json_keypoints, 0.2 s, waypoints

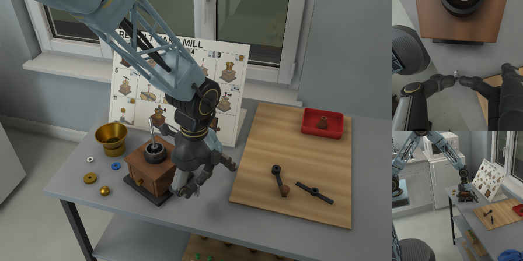R 649 -129 76, 1 0 -100, 94 -35 1, 7, tips 0 -17 158, 30 105 172, 0 13 161, -30 106 171. Base. Camera 107 -351 769, 70 28 -66, 35 -94 -3
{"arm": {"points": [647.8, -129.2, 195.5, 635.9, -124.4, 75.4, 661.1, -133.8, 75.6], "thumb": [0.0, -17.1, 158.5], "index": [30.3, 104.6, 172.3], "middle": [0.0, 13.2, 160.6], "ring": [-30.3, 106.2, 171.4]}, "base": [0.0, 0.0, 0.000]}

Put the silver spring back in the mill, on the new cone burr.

{"arm": {"points": [651.7, -118.8, 245.4, 642.9, -115.2, 125.3, 661.6, -122.1, 125.4], "thumb": [0.0, -11.2, 155.2], "index": [30.3, 104.5, 172.4], "middle": [0.0, 4.6, 156.5]}}
